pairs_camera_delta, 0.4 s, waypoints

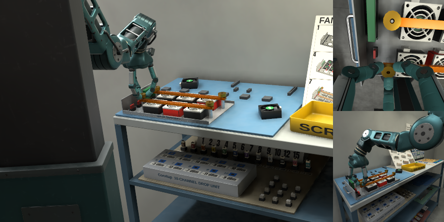R -81 -59 1600, 11 94 33, 52 23 -82, 20, tips 0 -19 152, 16 9 152, -16 9 152. Base. Camera 1444, -11 -93 -35

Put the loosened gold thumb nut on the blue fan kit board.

position x=+0 y=+0 z=+0 rotation rx=-6.0 ry=-53.0 rz=-18.7 grip=-16 thumb thumb_x=+0 thumb_y=+13 thumb_z=-7 index index_x=-15 index_y=-9 index_z=-8 middle middle_x=+14 middle_y=-9 middle_z=-9
